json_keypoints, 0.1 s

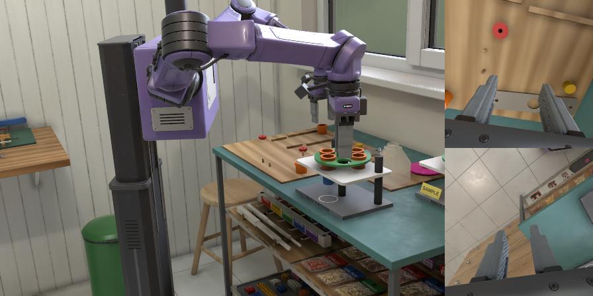R 455 -355 266, 0 0 -100, -6 100 0, 32. L 471 405 140, 0 -1 -100, 87 49 0, 57. Base. Camera 324 -1486 634, -11 95 -30, 99 10 -7
{"right": {"points": [455.0, -354.6, 386.1, 456.5, -380.9, 266.2, 453.2, -329.2, 266.0]}, "left": {"points": [470.9, 406.0, 260.4, 504.7, 424.5, 140.3, 437.4, 386.3, 140.4]}, "base": [0.0, 0.0, 0.000]}

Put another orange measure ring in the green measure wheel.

{"right": {"points": [455.0, -354.5, 385.9, 456.5, -381.0, 266.1, 453.2, -329.3, 265.8]}, "left": {"points": [474.5, 471.2, 246.4, 508.5, 490.4, 126.5, 441.3, 452.2, 126.3]}}
